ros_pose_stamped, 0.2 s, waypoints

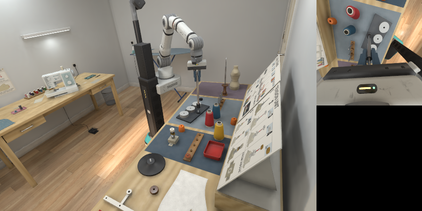R -109 -558 1071, 1 1 -100, -63 78 0, 13. Base. Camera -890 -1277 1493, 47 74 -48, 79 -59 -15
pose: {position: {x: -0.1095, y: -0.5577, z: 1.0713}, orientation: {x: -0.332, y: 0.943, z: 0.004, w: 0.007}}
gripper: {position: 0.0134}
base: {forward: 0.0000, left: 0.0000, turn_left: 0.000}

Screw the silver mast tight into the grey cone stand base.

pose: {position: {x: -0.1088, y: -0.5552, z: 1.0583}, orientation: {x: -0.332, y: 0.943, z: 0.001, w: 0.004}}
gripper: {position: 0.0000}
base: {forward: -0.0001, left: 0.0000, turn_left: 0.000}
